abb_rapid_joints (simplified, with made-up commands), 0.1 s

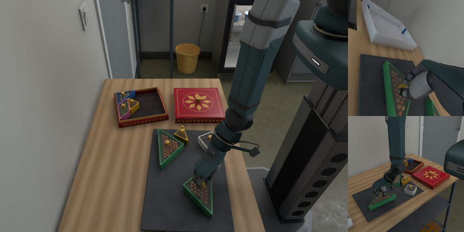R joints -32 68 110 -37 -3, 472 273 897, 4 -1 -100, 82 57 2, 3, tips 15 34 124, 16 60 125, 7 44 64. Torso joints 880. Base. Camera 604 692 1564, -6 -74 -67, -100 7 2
MoveAbsJ [-32.0,68.1,110.4,-36.8,-3.1], v10, fine, tool0;
g_MoveTo 2.7;
Set_thumb [15.0,34.2,123.8];
Set_index [15.6,59.9,125.2];
Set_middle [6.7,44.0,63.6];
Set_torso [880.4];
Set_base [0.0,0.0,0.0];

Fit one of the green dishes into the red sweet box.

MoveAbsJ [-31.8,68.0,110.5,-36.9,0.5], v10, fine, tool0;
g_MoveTo 0.0;
Set_thumb [15.3,40.4,121.9];
Set_index [16.5,53.5,123.4];
Set_middle [6.6,43.9,63.1];
Set_base [-0.1,0.0,0.0];
